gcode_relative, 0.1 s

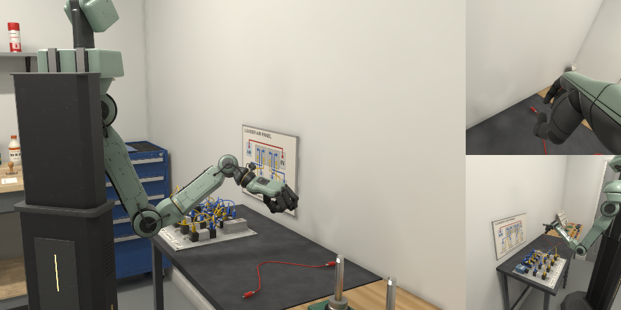R 312 -577 155, 14 -44 -88, -43 -83 35, 12, tips 22 34 129, 23 79 130, 8 53 89, -13 49 79. Base. Camera -1187 -768 651, 95 24 -19, 25 -97 0

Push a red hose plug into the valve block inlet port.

G91 G1 X-9.9 Y-24.4 Z-14.3 A1.5 B-3.5 C-3.3 S12.7
